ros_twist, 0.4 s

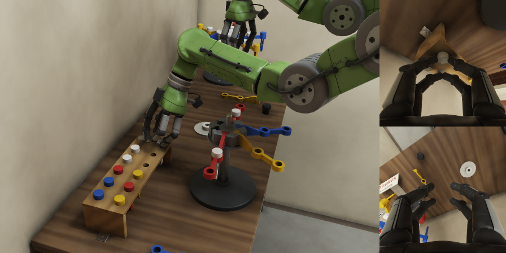R 463 -315 234, 0 0 -100, 45 89 0, 29, tips 18 -23 146, 18 22 146, -18 23 146, -18 -23 146. L 592 49 98, 30 29 -91, -70 71 0, 17, tips 18 16 146, 18 -17 146, -18 -6 142, -18 6 142. Base. Camera 272 814 647, 24 -82 -52, -95 -30 3

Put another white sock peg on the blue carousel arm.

right_twist: {linear: {x: 0.000, y: 0.000, z: 0.000}, angular: {x: 0.00, y: 0.00, z: 0.00}}
right_gripper: {position: 0.029}
right_thumb: {thumb_x: 0.000, thumb_y: 0.000, thumb_z: 0.000}
right_index: {index_x: 0.000, index_y: 0.000, index_z: 0.000}
right_middle: {middle_x: 0.000, middle_y: 0.000, middle_z: 0.000}
right_ring: {ring_x: 0.000, ring_y: 0.000, ring_z: 0.000}
left_twist: {linear: {x: -0.007, y: -0.001, z: 0.155}, angular: {x: 0.00, y: 0.00, z: -0.04}}
left_gripper: {position: 0.002}
left_thumb: {thumb_x: 0.000, thumb_y: 0.014, thumb_z: 0.009}
left_index: {index_x: 0.000, index_y: -0.020, index_z: 0.012}
left_middle: {middle_x: 0.000, middle_y: -0.021, middle_z: 0.012}
left_ring: {ring_x: 0.000, ring_y: 0.020, ring_z: 0.012}
cmd_vel: {linear: {x: 0.000, y: 0.000}, angular: {z: 0.000}}
